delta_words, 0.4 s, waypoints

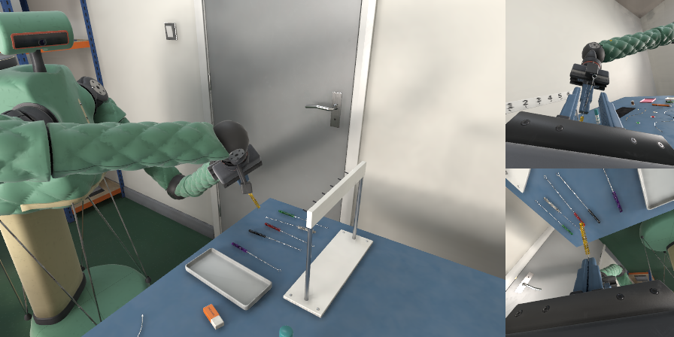R -35 433 821, 11 81 58, -84 39 -37, 0. L -73 405 879, 20 -42 -89, -85 39 -37, 35. Camera 636, -1 43 90, 100 2 0

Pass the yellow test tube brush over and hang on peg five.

R up 1 away 1 tipaway 0 close 1 L right 4 up 10 near 20 tipaway 0
